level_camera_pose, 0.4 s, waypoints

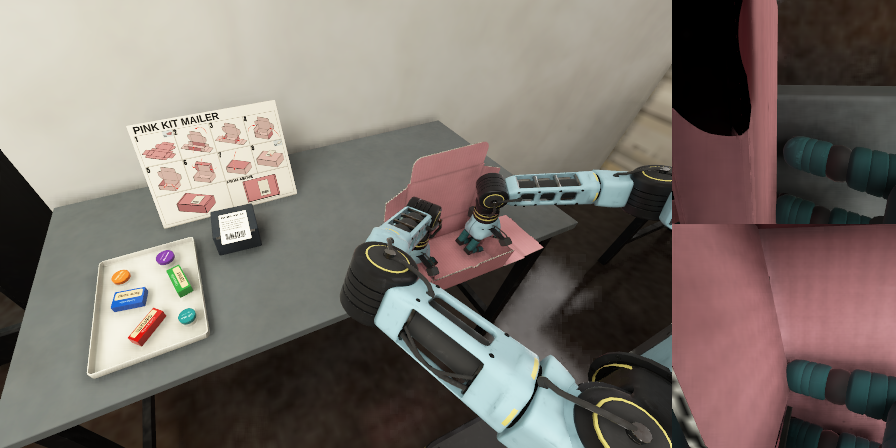R 406 707 617, 16 99 6, -91 17 -39, 0, tips 19 -5 108, 19 7 107, -19 5 107, -19 -8 108. L 188 707 521, 0 100 1, -92 1 -40, 11, tips 19 7 106, 19 -19 107, -19 -20 107, -19 1 106. Base. Camera 701, 0 70 71, 100 0 0
R602677404516599506409517461000t500500500i500500500m500500500r500500500 L547677380500600501408501460011t500500500i500500500m500500500r500500500 B500500500

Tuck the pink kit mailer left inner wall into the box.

R601677404516598507409517461001t500510492i500485488m500488491r500515487 L547680379500600501408501461009i500502499m500502499r500497499
